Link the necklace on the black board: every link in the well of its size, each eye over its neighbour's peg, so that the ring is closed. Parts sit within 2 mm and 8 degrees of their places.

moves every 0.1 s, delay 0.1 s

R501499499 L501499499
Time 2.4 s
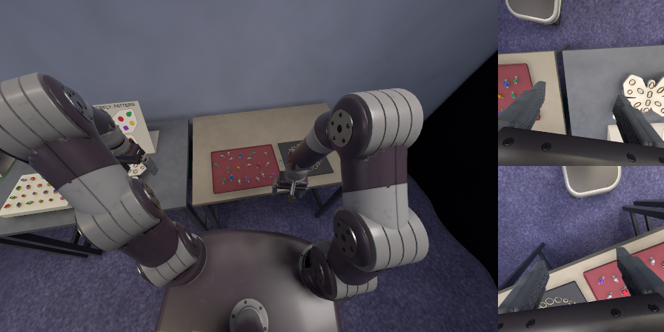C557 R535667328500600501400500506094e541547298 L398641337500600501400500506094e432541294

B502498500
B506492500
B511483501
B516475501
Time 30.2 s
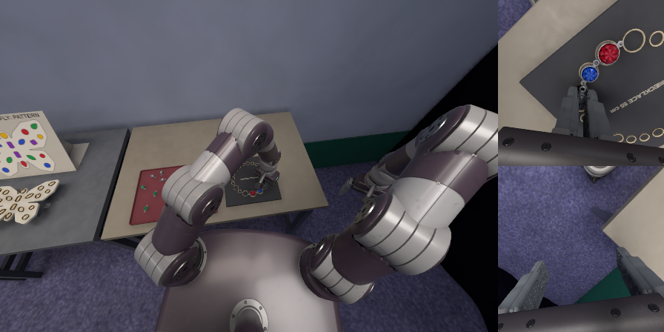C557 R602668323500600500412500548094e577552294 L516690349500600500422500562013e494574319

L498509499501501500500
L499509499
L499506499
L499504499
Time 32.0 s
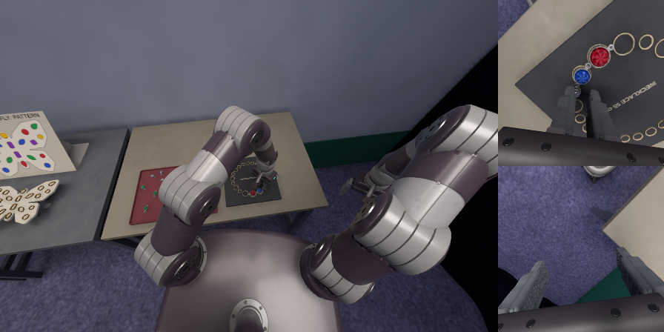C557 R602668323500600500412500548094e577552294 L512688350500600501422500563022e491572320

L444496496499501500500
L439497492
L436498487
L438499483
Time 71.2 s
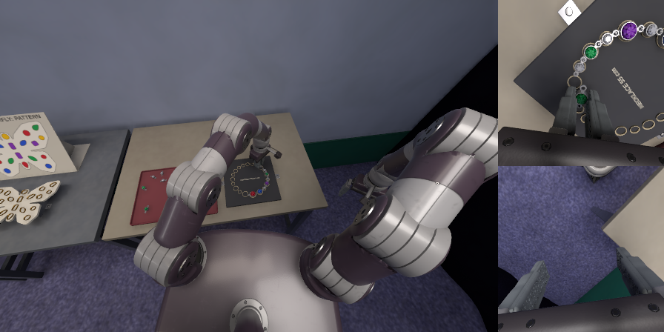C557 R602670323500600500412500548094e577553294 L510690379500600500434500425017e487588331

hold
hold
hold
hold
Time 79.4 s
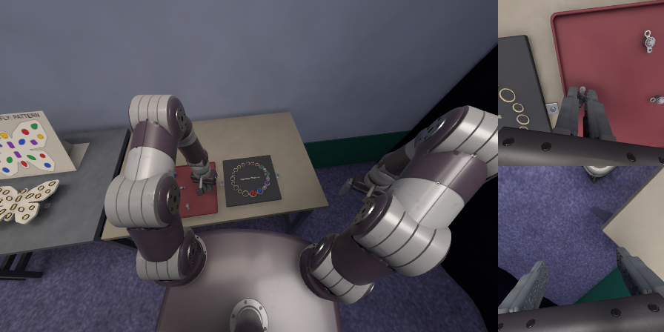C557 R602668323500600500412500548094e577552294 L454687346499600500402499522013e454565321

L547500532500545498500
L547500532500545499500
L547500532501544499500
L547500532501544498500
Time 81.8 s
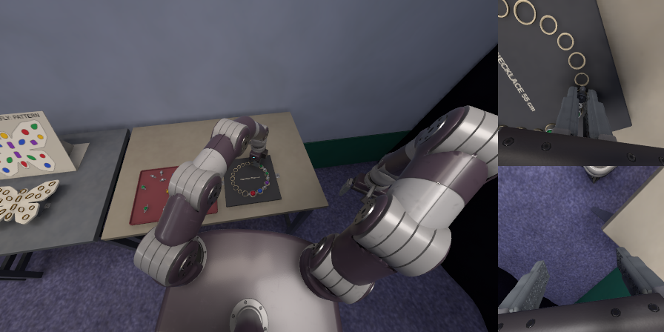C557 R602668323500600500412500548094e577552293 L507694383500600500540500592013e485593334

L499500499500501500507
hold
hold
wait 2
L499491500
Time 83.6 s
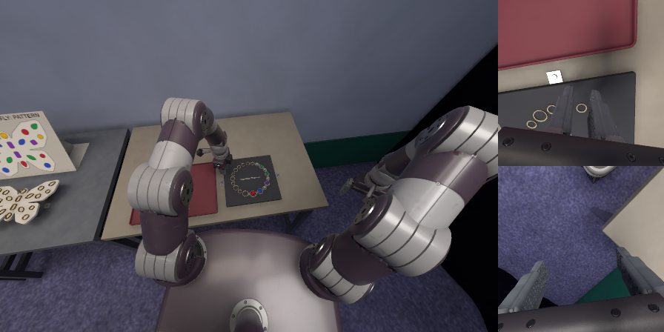C557 R602668323500600500412500548094e577552294 L464687367501600501518499598023e460572328

L440500478500491501500
L440501478500491500500
L441502478499491500500
L446503480499492501500
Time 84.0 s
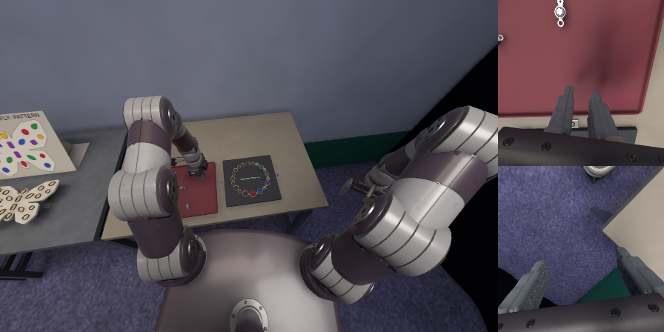C557 R602668323500600500412500548094e577552294 L438687357501600501504499600023e443569325

L454505483500493502500
L467509488500495501500
L478511492500497501500
L489507496500498501500
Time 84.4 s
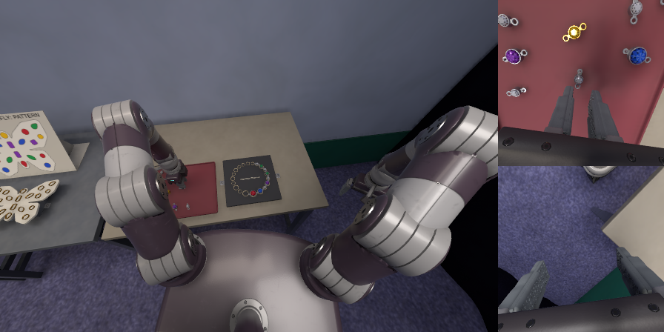C557 R602668323500600500412500548094e578552294 L418690350501600501494500600023e430570322

L496502498
L499499499
hold
hold
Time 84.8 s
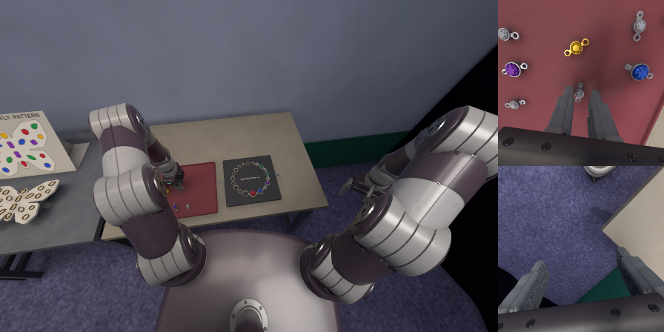C557 R602668323500600500412500548094e577552294 L415692349500600500492500600023e428572322

hold
hold
L501499499
hold
hold
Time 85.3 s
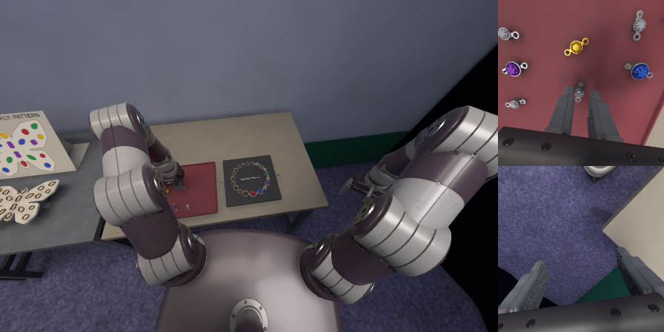C557 R602668323500600500412500548094e577552294 L415692349500600500492500600023e428572322

hold
L501505499
L503510498500499500500
L502510498
L501508499
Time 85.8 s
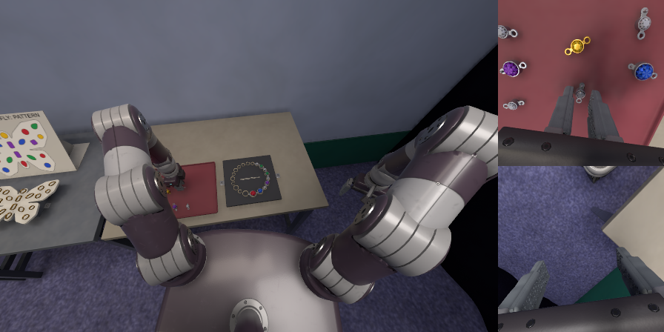C557 R602668323500600500412500548094e577552294 L416694349500600500491500600023e428573323

L500506499
L500503499
hold
hold
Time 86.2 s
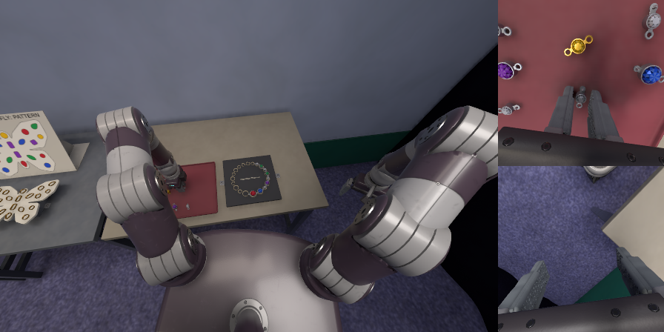C557 R602668323500600500412500548094e577552294 L416697349500600500491500600023e427576324

L500499499500500500488
hold
hold
hold
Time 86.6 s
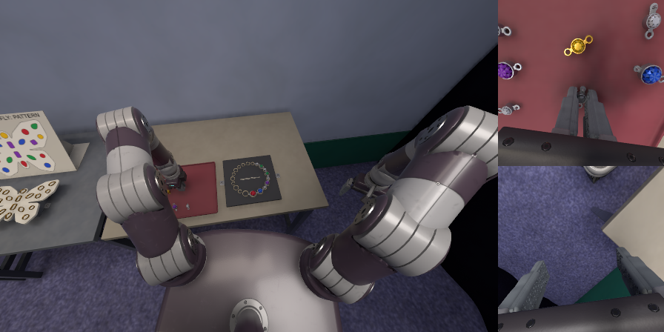C557 R602668323500600500412500548094e577552294 L416697349500600500491500600013e428576324

L500499499500500500497
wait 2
L500491499
L501483500
L507482502
L515483506500501500496
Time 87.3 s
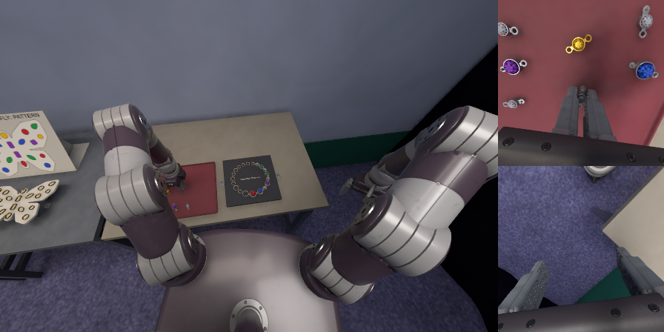C557 R602668323500600500412500548094e577552294 L417692349500600500491500600013e428573322

L526487510500502500500
L537491514500503500500
L546494519500504500500
L552497521500504499500
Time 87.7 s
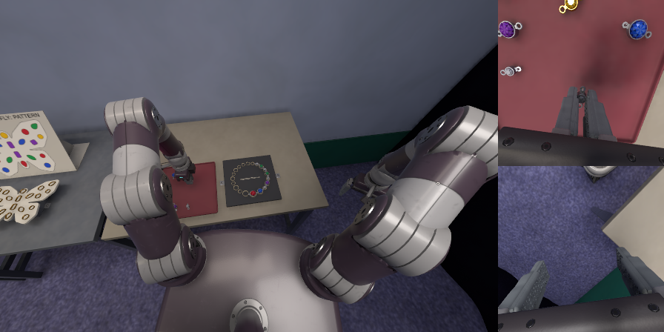C557 R602668323500600500412500548094e577552294 L430688355499600500495500600013e437569323

L555499522500504499500
L555499521500504499500
L555499521501504499500
L555500522501504499500
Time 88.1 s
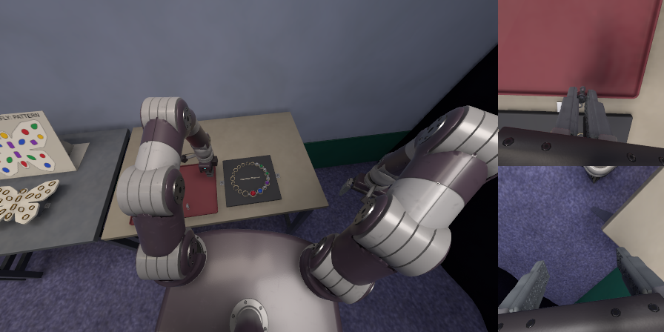C557 R602668323500600500412500548094e577552293 L454687364499600500501501600013e452570327

L555500522500504499500
L555500522500504499500
L555500522501505499500
L553501522501505498500
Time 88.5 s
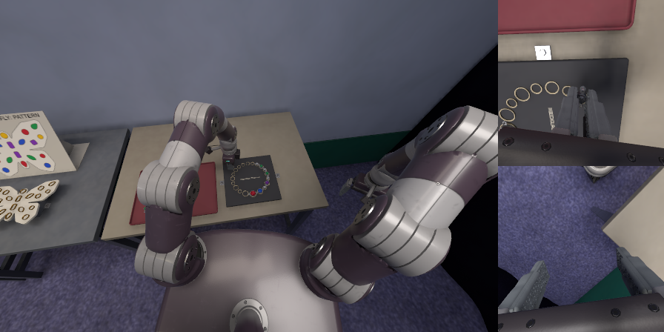C557 R602668323500600500412500548094e577552293 L478687374499600499507501600013e467576331

L549503520501504498500
L542504517501503499500
L530506512
L519507508500501499500
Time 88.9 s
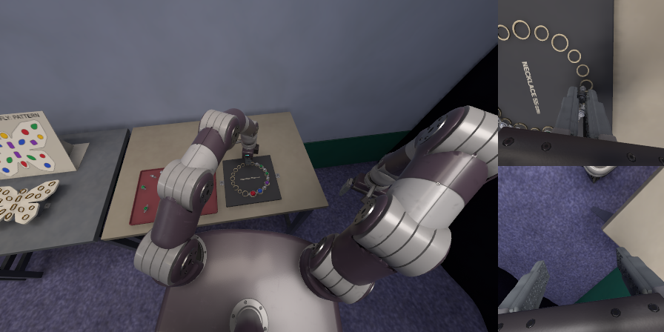C557 R602668323500600500412500548094e577552293 L498688383499600500513500599013e478585333

L509504504
L502501501
hold
hold
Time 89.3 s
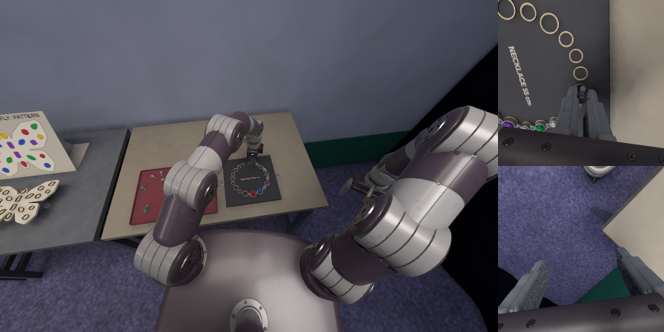C557 R602668323500600500412500548094e577552293 L502690385500600500513500599013e481590334

hold
hold
L498499499
hold
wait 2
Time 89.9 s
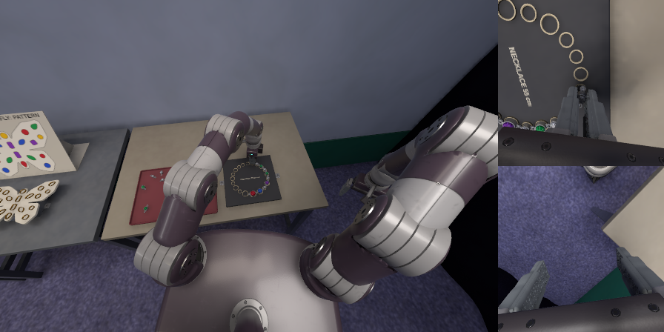C557 R602668323500600500412500548094e577552293 L501690385500600500513500599013e481590334

L499504498
L498508498
L498508498
L499506499
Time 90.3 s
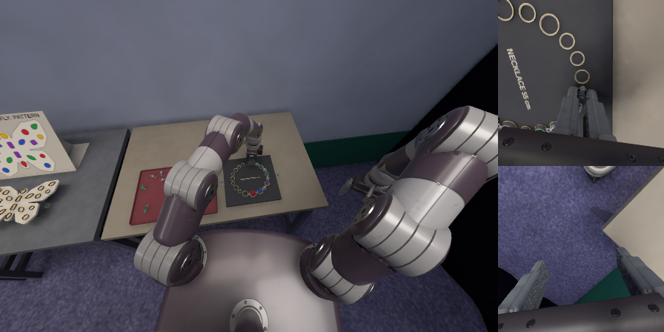C557 R602668323500600500412500548094e577552293 L501693384500600499513501599013e481591334

L500504500
L500502500
L499502499
L499501499500500500514
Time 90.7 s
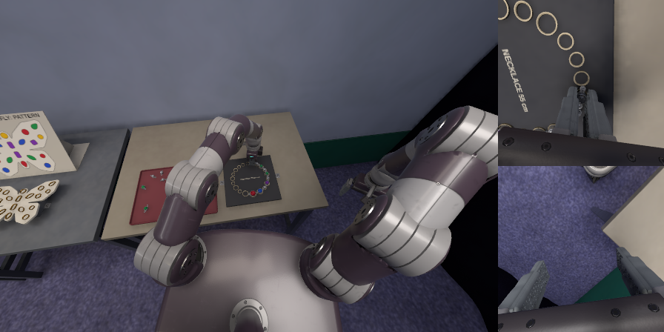C557 R602668323500600500412500548094e577552294 L501694384500600500513500599013e482593335

L499501498500500500507
hold
L499499499
hold
hold
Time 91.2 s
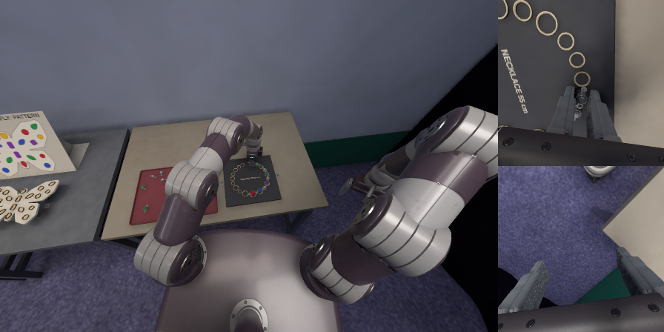C557 R602668323500600500412500548094e577552293 L501695384500600500513500599020e482593335

L499491499
L498483499
L491483498500497500500
L481488496500492500513
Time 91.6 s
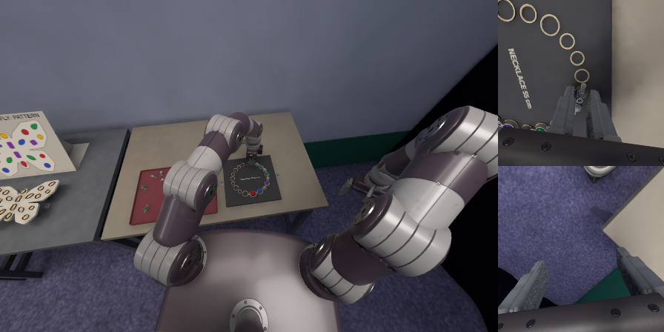C557 R602668323500600500412500548094e577552293 L501690384500600500513500599020e481590334

L468492494500485500500
L456494492500480500500
L446496490500476500500
L439497488500472500500
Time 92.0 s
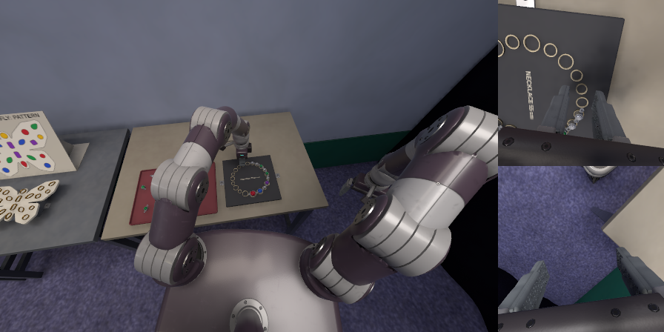C557 R602668323500600500412500548094e577552293 L485687381501600500488500599033e474583333

L436498488500470501500
L436499488499470501500
L436500488499471501500
L436500489500471501500
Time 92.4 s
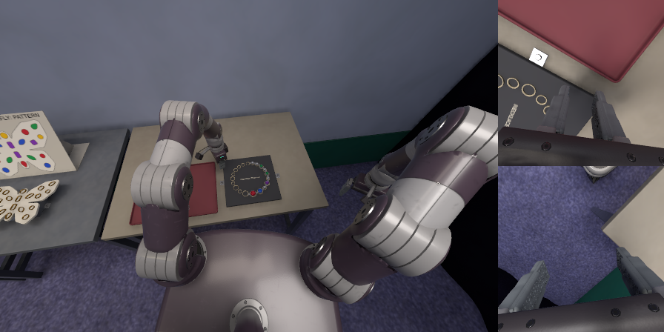C557 R602668323500600500412500548094e577552293 L458687376501600500446500584033e458577332

L436499489500470501500
L436500488499470501500
L436500488499471501500
L437501489500471501500
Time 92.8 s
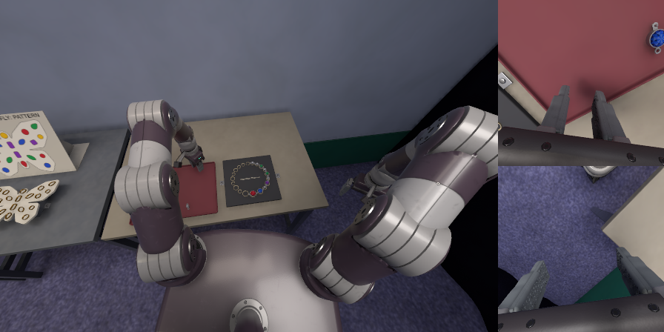C557 R602668323500600500412500548094e577552293 L430687371501600500415501553033e442575330

L443503490500473501500
L451506491500477501500
L464509494500483501500
L476511495500489501500
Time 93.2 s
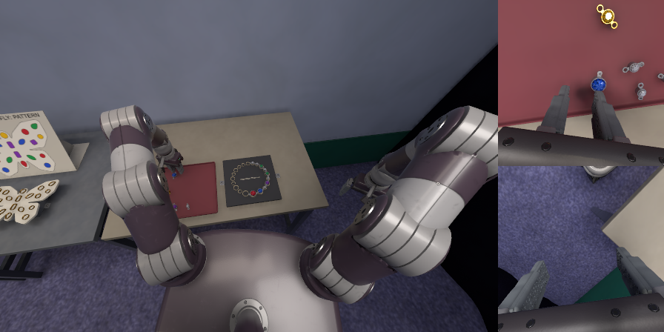C557 R602668323500600500412500548094e578552294 L407689367501600500402501518033e427578327

L488507498500495501500
hold
L500499499
hold
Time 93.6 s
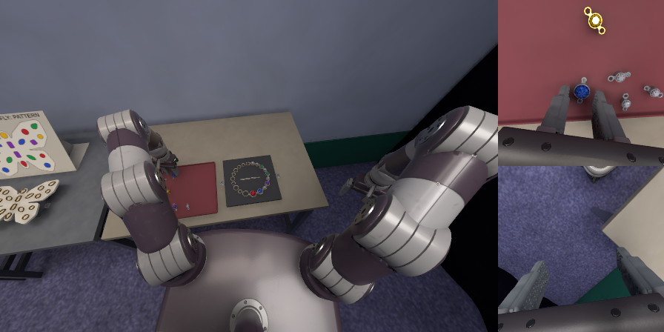C557 R602668323500600500412500548094e578552293 L403692366500600500401500511033e423581327

hold
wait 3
L501499499
hold
hold
